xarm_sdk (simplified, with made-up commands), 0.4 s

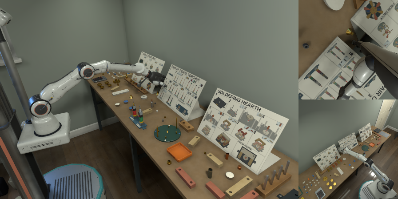R 981 134 94, 70 -61 -38, 39 77 -51, 136, tips 21 -53 149, 37 200 142, 6 213 149, -24 190 149, -54 175 121. Base. Camera 409 -1286 827, 24 85 -48, 95 -30 -7
arm.set_servo_cartesian([980.8, 134.2, 93.6, -127.0, 50.6, -161.2])
arm.set_gripper_position(850)
arm.move_thumb(21.5, -52.8, 148.8)
arm.move_index(37.1, 199.6, 141.6)
arm.move_middle(6.3, 213.0, 148.8)
arm.move_ring(-23.8, 190.3, 149.0)
arm.move_little(-54.2, 175.0, 120.8)
base.move(0.0, 0.0, 0.0)

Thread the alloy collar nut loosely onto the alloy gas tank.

arm.set_servo_cartesian([960.4, 121.6, 92.0, -126.4, 50.1, -160.8])
arm.move_thumb(20.8, -52.9, 148.5)
arm.move_index(40.1, 202.0, 139.3)
arm.move_middle(6.3, 212.5, 149.4)
arm.move_ring(-23.8, 190.3, 148.9)
arm.move_little(-54.4, 175.2, 120.5)
base.move(0.0, 0.1, 0.0)
